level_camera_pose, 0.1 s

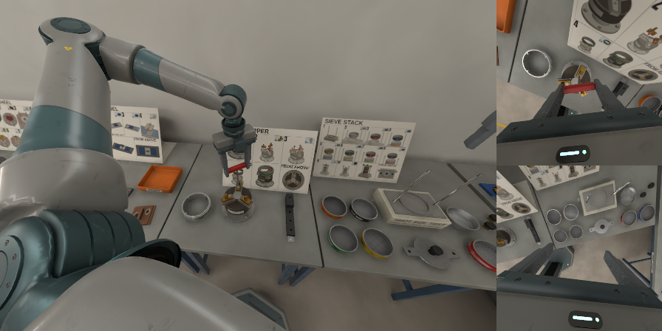R 517 209 233, 0 100 0, 87 0 -49, 128. L -43 456 420, 0 100 0, 88 0 47, 74. Base. Camera 682, 0 72 69, 100 0 0
R629552308500600500587500451128 L489614355500600500588500547074 B500500500

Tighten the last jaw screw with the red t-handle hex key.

L489614355500600500553500585064
